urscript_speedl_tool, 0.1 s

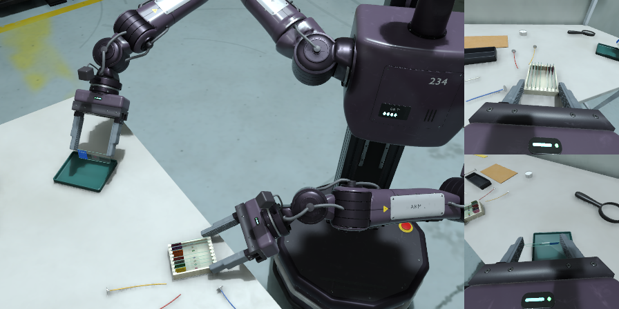R -294 747 749, -17 64 -75, -97 0 22, 74. L -28 803 527, -89 41 -22, -24 0 97, 69. Camera 826, 1 71 70, 100 -1 0

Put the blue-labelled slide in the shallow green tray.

speedl(in_tool([-0.047, 0.074, -0.017, -0.10, 0.06, 0.05]), a=5) # right
rq_move(87) # right
speedl(in_tool([0.000, 0.000, 0.000, 0.00, 0.00, 0.00]), a=5) # left
rq_move(102) # left
